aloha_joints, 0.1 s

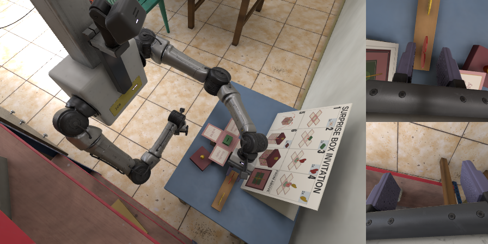R joints 36 5 -84 103 39 -100 154, 280 89 600, -4 0 -100, 90 44 -3, 94. L joints 77 9 -70 57 -85 73 -48, 657 -45 855, -1 -58 -82, -100 1 1, 34. Torso joints 185. Base. Camera 591 -288 1687, -26 37 -89, 85 52 -4
[1.339, 0.153, -1.227, 0.990, -1.477, 1.277, -0.846, 0.36, 0.630, 0.084, -1.459, 1.790, 0.684, -1.742, 2.689, 1.00, 0.185, 0.000, 0.000, 0.000]

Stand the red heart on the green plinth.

[1.339, 0.145, -1.228, 0.978, -1.481, 1.270, -0.850, 0.36, 0.630, 0.085, -1.459, 1.791, 0.684, -1.741, 2.689, 1.00, 0.185, 0.000, 0.000, 0.000]
